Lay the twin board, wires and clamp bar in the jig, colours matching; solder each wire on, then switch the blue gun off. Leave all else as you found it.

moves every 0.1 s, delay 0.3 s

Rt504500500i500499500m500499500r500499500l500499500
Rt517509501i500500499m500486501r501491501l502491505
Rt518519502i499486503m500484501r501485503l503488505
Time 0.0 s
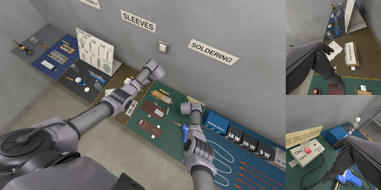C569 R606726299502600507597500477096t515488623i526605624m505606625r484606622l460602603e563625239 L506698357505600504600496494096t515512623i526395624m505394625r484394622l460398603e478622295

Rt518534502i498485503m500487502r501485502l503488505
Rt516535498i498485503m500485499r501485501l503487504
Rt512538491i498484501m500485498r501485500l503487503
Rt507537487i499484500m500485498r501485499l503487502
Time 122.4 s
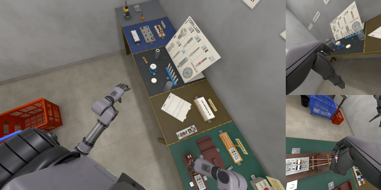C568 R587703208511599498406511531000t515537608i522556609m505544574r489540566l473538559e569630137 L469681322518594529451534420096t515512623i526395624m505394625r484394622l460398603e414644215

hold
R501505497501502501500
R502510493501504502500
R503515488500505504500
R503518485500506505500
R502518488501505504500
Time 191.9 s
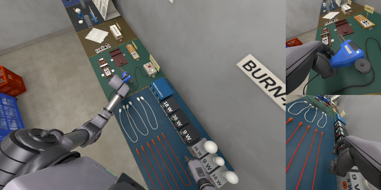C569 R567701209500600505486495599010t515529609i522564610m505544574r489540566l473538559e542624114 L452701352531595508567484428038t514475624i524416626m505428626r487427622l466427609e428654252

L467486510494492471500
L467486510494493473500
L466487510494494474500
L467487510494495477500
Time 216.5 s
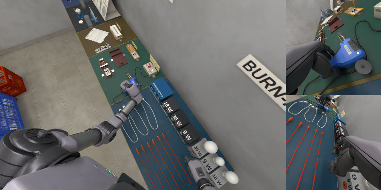C569 R567701209500600505486495599010t515529609i522564610m505544574r489540566l473538559e542624114 L465719348496600505560506420041t515479625i524415626m505430626r487431622l467428609e449653253

L500485500t500505500i500498500m500492500r499492500l499494500
L500479500501500502500t500510500i501494500m500489500r499489500l498491500
L500475499503500503500t500514500i501490500m500489500r499488500l498491500
L501470498506500505500t500510500i501491500m500490499r499490500
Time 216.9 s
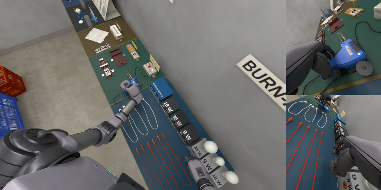C569 R567701209500600505486495599010t515529609i522564610m505544574r489540566l473538559e542624114 L465717348496600505560506420046t515481624i524414626m505427626r487428622l466426610e449653253

L501467498509500506500t500505500i500496500
L501472499508500506500i500501500m500497500
L501480499506500505500i500503500
L501489500i500503500
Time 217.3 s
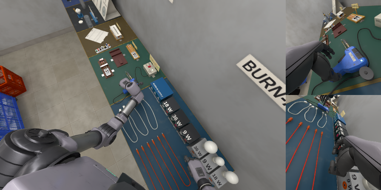C569 R567701209500600505486495599010t515529609i522564610m505544574r489540566l473538559e542624114 L465707348492599510560512421070t515494624i525404626m505414626r486414622l464415610e449653250

L500497500502500501500i500503500
hold
Li500503500
L500500500i500503500
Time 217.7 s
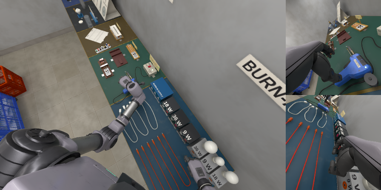C569 R567701209500600505486495599010t515529609i522564610m505544574r489540566l473538559e542624114 L465698348486597518559523422071t515495624i525406626m505411626r486412622l464414610e451653246

Li500503500
Li500502500
L500500499
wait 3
Lt517485500i499514500m500512500r501513500l502507501
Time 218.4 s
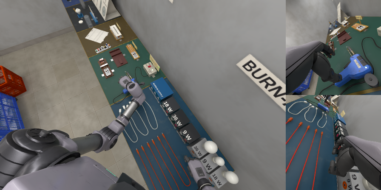C569 R567701209500600505486495599010t515529609i522564610m505544574r489540566l473538559e542624114 L465698348485597519558524423069t515495624i524411626m505411626r486412622l464414610e451653246

Lt517479501i499508501m500508502r501510501l503513502
Lt516471497i499507502m500515497r501515498l503513501
Lt513466489i499507501m500515496r501514497l503513500
Lt510467486i499508501m500514496r501514497l503513499
Lt507469483i499510500m500514495r501514496l503513498
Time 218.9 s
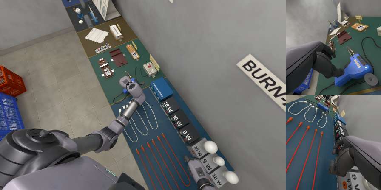C569 R567701209500600505486495599010t515529609i522564610m505544574r489540566l473538559e542624114 L465698348485597519558524423045t530480625i523420626m505420627r486422623l466424611e451653246

Lt502475484i499510499m500513494r501513495l503513498
Lt499480485i499512498m500513493r501513494l503512497
Lt498488491i499511498m500512492r501512493l502512496
Li499510498m500511492r501512493l502512495
